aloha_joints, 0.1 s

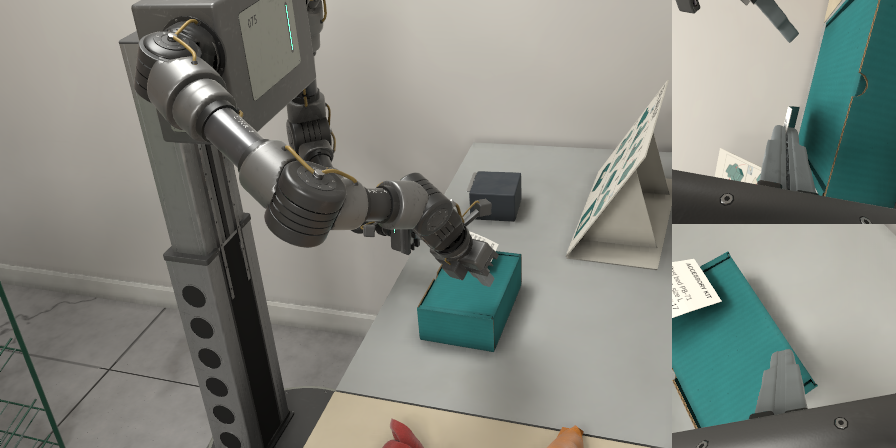R joints 67 31 -100 91 -34 -18 68, 562 -101 141, 30 45 -84, 91 -40 12, 0. L joints -9 9 -52 91 37 7 -84, 438 42 130, 96 -26 -5, -5 0 -100, 0. Torso joints 920. Base. Camera 890 -1364 1031, -39 78 -49, 92 38 -12
[-0.157, 0.153, -0.906, 1.592, 0.654, 0.128, -1.459, 0.00, 1.167, 0.538, -1.740, 1.593, -0.586, -0.314, 1.188, 0.00, 0.920, 0.000, 0.000, 0.000]

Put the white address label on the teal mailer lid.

[-0.111, 0.026, -0.936, 1.488, 0.657, 0.127, -1.513, 0.00, 1.167, 0.538, -1.740, 1.593, -0.585, -0.314, 1.188, 0.00, 0.920, 0.000, 0.000, 0.000]
